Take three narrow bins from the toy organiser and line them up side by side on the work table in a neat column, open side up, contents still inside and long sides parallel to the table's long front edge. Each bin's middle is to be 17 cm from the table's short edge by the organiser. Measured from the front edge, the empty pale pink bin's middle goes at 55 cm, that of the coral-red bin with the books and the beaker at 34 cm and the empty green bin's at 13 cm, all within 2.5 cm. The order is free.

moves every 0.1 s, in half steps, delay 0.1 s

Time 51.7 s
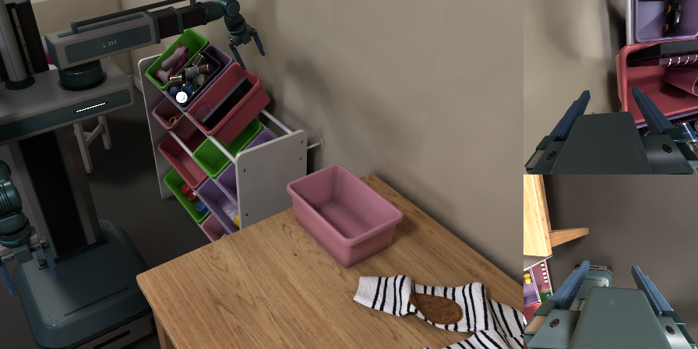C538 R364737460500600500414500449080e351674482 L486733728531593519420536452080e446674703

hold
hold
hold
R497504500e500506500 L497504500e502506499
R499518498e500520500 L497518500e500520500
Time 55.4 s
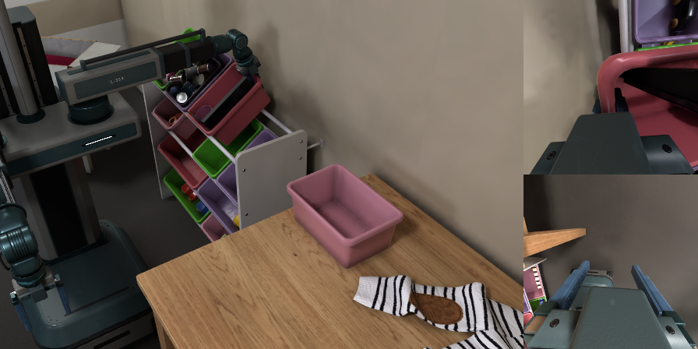C538 R364767460500600500414500449080e351704482 L491763727530593519420536452014e451704702

R499482498e500484500 L497482500e500484500
R497466500e500468500 L497466500e501468502
R498452501e498458501 L496452498e503458503
R497442500e498454501 L496440498494500505500e498454501
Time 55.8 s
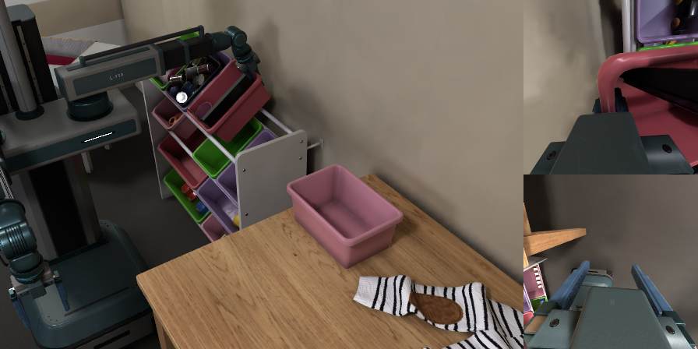C538 R364761460500600500414499449080e351699482 L491757727532593520421538452014e450699701

R497440500e500454500 L496440498e498454501
R497440500e498454501 L496440498492500509500e501454502
R498440501e500456500 L497442500493500511500e504456502
R498442501e500456500 L497442500493500511500e504456502
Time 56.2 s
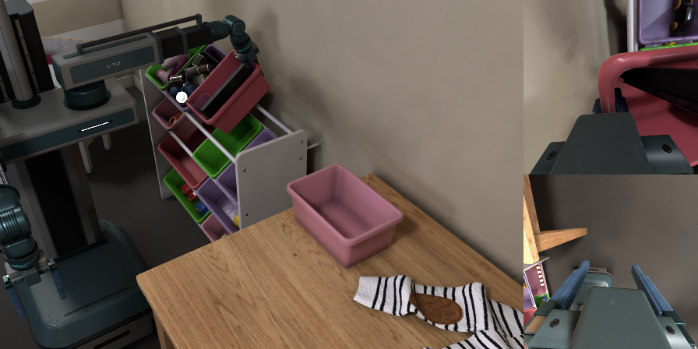C538 R364751460500600500414499449080e351689482 L491747727533592520421538452014e449689701

R497446500e500456500 L496446498e505456503
R497458500e500460500 L496458498e507460505
R497476500 L496476498
hold
